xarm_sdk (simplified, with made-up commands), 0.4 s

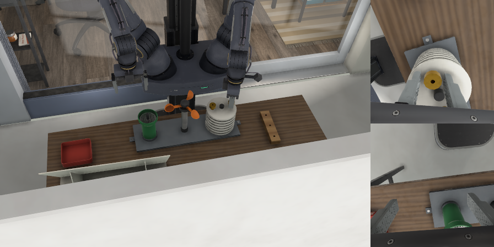R 310 -283 172, 0 0 -100, 0 100 0, 110. L 415 120 138, 0 0 -100, 94 -33 0, 36. Base. Camera 1418 -252 1262, -63 11 -77, 16 99 1
right.set_servo_cartesian([310.3, -282.6, 171.5, -180.0, -0.1, 180.0])
right.set_gripper_position(850)
left.set_servo_cartesian([414.9, 120.3, 137.6, 179.9, 0.0, 70.6])
left.set_gripper_position(277)
base.move(0.0, 0.0, 0.0)

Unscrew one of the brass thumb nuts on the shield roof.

right.set_servo_cartesian([310.4, -282.6, 171.5, -179.9, 0.0, 180.0])
left.set_servo_cartesian([415.0, 120.3, 137.9, 179.7, 0.0, 16.5])
base.move(-0.1, -0.1, 0.0)
